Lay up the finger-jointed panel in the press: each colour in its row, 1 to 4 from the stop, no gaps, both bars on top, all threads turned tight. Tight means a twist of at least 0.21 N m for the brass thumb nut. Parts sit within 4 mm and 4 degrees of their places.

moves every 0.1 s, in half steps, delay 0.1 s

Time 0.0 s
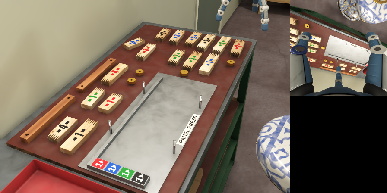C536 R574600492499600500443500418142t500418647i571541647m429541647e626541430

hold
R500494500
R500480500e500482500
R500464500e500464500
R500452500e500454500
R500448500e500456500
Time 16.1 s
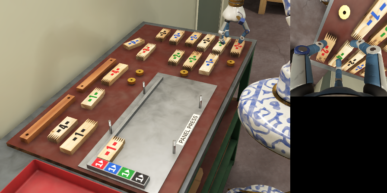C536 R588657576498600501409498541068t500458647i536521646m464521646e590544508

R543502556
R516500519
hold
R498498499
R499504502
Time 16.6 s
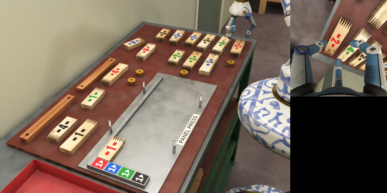C536 R596657585500600500409500541068t500458647i536521646m464521646e592551517

R502528501
R502552501
R502558501
R500548500
R501538498
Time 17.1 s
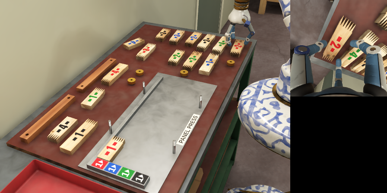C536 R596667586500600500409500541068t500458647i536521646m464521646e592554521

R501530498
R500518500
R500506500
hold
hold
Rt500505500i496498500m504498500
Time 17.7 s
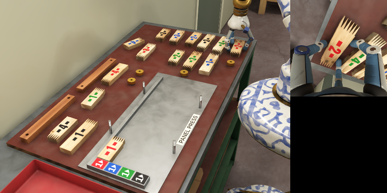C536 R596672586500600500409500541068t500458647i536521646m464521646e592557523

hold
Rt500505500i496498500m504498500
Rt500505500i496498500m504497500
Rt500502500i496497500m504497500
Ri499499500m501499500
Rt500505499i495497499m505497499
Rt500507498i494496498m506496498
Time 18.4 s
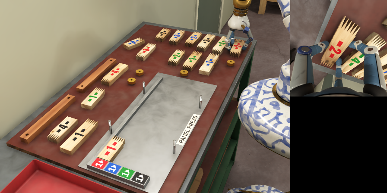C536 R596672586500600501409500541057t500463647i531519647m469519647e592557523

R500484500t500508498i493495498m507495498
R500456500
R500430500
R500418500e499466464
R498432499
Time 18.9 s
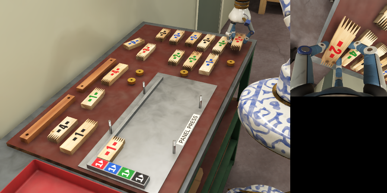C536 R596662586500600501409499541054t500464647i529518646m471518646e592553520

R498464499
hold
Ri496495499m504494499
hold
R483500480
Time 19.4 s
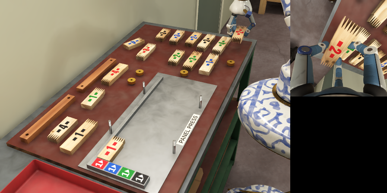C536 R596655586500600501409499541054t500464647i529518646m470518646e592550516

R453500443
R426498411501502498500
R417498397
R415500396
R416500398497500500500i497494498
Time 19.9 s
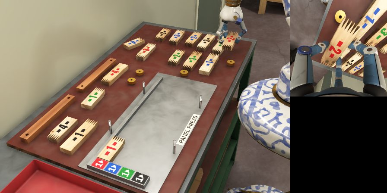C536 R581655568500600502409499542054t500464647i529518646m470518646e587543505

R416498398
R415498396
R415498396
R414498397497502500500
R416498398
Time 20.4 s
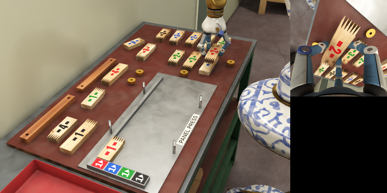C536 R558655541500600501409500543054t500464647i529517646m471517646e583537488

R416498398i498495499
R416500398e477496451
R416498398
R414498397
R414498397
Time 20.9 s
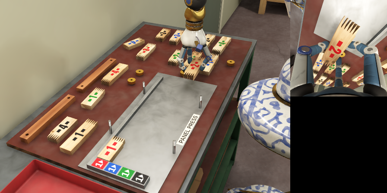C536 R536655514500600500410500543054t500464647i530517646m471517646e578535475

R416500398499502502500
R416500398
R416498398
R417498397497500500500
R415498396
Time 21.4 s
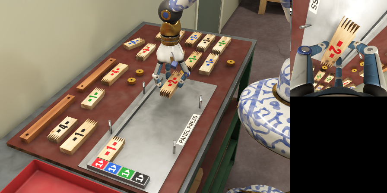C536 R515655490500600500410500544054t500464647i530517646m471517646e570538464

R416498398
R416500398
R416500398
R428516415499502502500e458544456
R453546443
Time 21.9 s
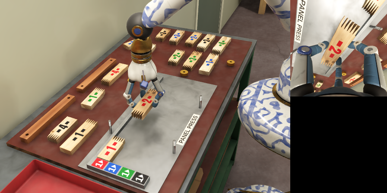C536 R493655463500600499410501544054t500464647i530517646m471517646e559546453

R476562472m503494498
R490558493
R499548502
R502540501
R502528501
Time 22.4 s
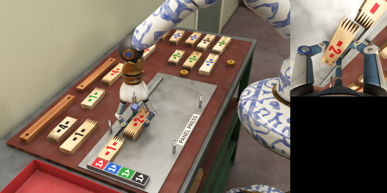C536 R486669455500600499411500545054t500464647i530517646m471517646e551556448

hold
hold
hold
hold
R500500500502500504500t500504499i499498500m501497500
R501498498504500508500t500501500i499500500m501500500
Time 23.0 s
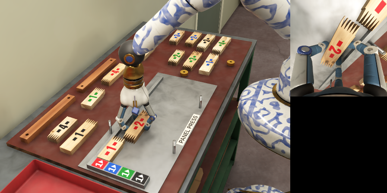C536 R486671455500600499411500545054t500464647i530517646m471517646e549558449

R502494497508500516500t500499500i501500500m499500500
R504490498514500525500t500498500i502500500m498500500
R504490498514500528500t500498500i502501500m498501500
R503490500514500525500i502501500
R492492504511500518500
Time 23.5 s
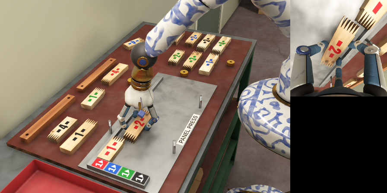C536 R486670455484598507412482544058t500461647i531518646m469518646e555552443

R481494509508500513500m499500500
R476496512506500512500m499500500
R476498512506500509500
R485498507504500505500
hold
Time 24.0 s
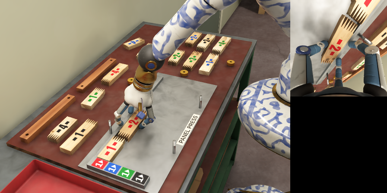C536 R482668457471595514415468542060t500460647i532519646m468519646e557552439

hold
Rt500502500
R503500502497500500500
R516496512487498498500t500503499
R531492525474496495500
